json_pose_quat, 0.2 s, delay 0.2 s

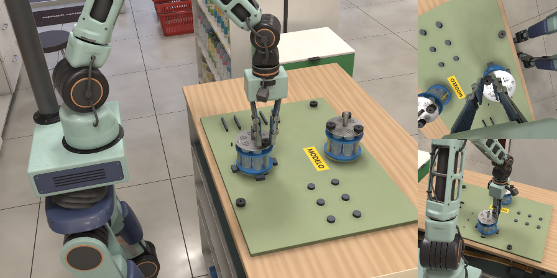R 454 -50 132, 0 0 -100, -99 11 0, 22. Base. Camera 148 -1032 832, 13 82 -56, 98 -20 -7
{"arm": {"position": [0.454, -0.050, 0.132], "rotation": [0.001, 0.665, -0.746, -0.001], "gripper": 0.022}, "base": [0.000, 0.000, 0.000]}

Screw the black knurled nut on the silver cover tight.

{"arm": {"rotation": [0.001, 0.836, -0.549, -0.001], "gripper": 0.037}}
